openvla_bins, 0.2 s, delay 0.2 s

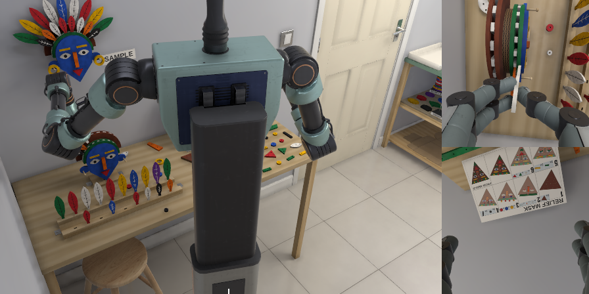R 117 -279 1678, -36 7 93, -93 10 -36, 126, tips 0 -75 146, 12 74 147, -12 74 147. L -556 -61 1633, 8 72 69, 54 55 -63, 0, tips 0 8 144, 12 -6 146, -12 -7 146. Base. Camera 1979, 1 -81 -58

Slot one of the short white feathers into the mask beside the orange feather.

128 128 128 128 128 128 255 128 128 128 128 128 128 128 128 128 128 129 129 128 128 128 0 128 128 128 128 128 128 128 128 128 128 128 128
